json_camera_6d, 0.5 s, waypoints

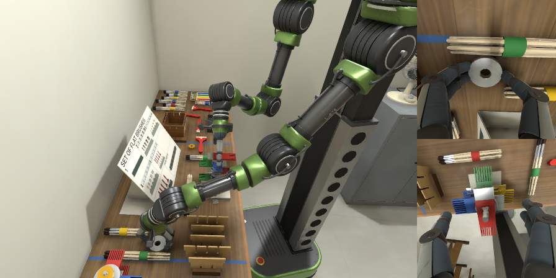R 39 51 949, -4 81 59, 1 -59 81, 125, tips 0 -73 146, 12 69 147, -12 69 147. L -182 364 836, -4 81 58, -100 -7 3, 52, tips 0 34 145, 12 -35 146, -12 -35 146. Base. Camera 808, 4 -81 -59
{"right": {"position": [0.039, 0.051, 0.949], "rotation": [-0.999, -0.035, -0.015, 0.008, -0.588, 0.809], "gripper": 0.125, "thumb": [0.000, -0.073, 0.146], "index": [0.012, 0.069, 0.147], "middle": [-0.012, 0.069, 0.147]}, "left": {"position": [-0.182, 0.364, 0.836], "rotation": [-0.067, 0.582, -0.811, -0.997, -0.070, 0.033], "gripper": 0.052, "thumb": [0.000, 0.034, 0.145], "index": [0.012, -0.035, 0.146], "middle": [-0.012, -0.035, 0.146]}, "base": [0.000, 0.000, 0.000]}

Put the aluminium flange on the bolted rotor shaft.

{"right": {"position": [0.049, 0.022, 0.964], "rotation": [-0.983, 0.023, -0.182, -0.159, -0.607, 0.779], "gripper": 0.106, "thumb": [0.000, -0.062, 0.145], "index": [0.012, 0.060, 0.147], "middle": [-0.012, 0.060, 0.147]}, "left": {"position": [-0.182, 0.364, 0.836], "rotation": [-0.067, 0.582, -0.811, -0.997, -0.070, 0.033], "gripper": 0.037, "thumb": [0.000, 0.021, 0.143], "index": [0.012, -0.023, 0.144], "middle": [-0.012, -0.023, 0.144]}, "base": [0.000, 0.000, 0.000]}
